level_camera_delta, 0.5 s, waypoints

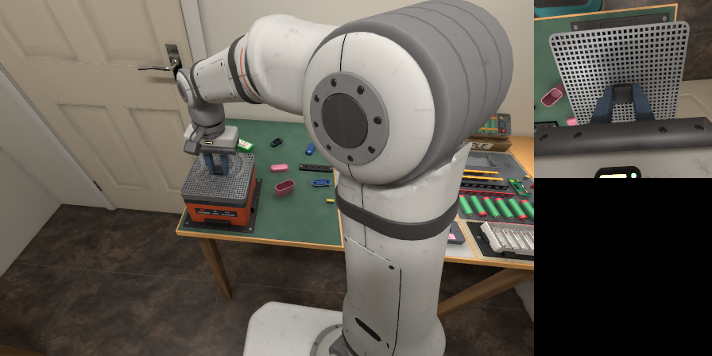R -123 440 428, 0 100 0, -99 0 10, 25. Base. Head 8 48. Camera 579, 0 74 67, 100 0 0

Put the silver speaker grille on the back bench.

R507484497500500500476 B500500500
